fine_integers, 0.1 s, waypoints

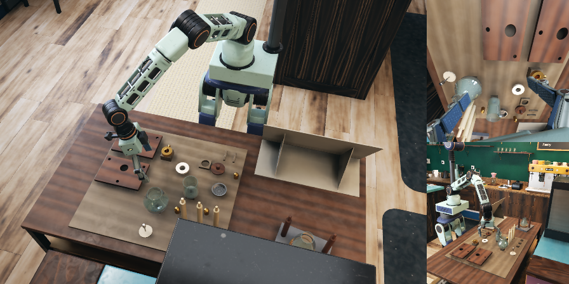R 561 -218 942, -2 25 -97, -95 -29 -5, 138. Base. Camera 1266 191 2060, -61 -14 -78, -24 97 1
56078,-21766,94196,-23691,17378,2547,13775,0,0,0

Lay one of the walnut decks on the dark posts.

55204,-26801,92396,-22411,18726,2995,13775,11,27,6
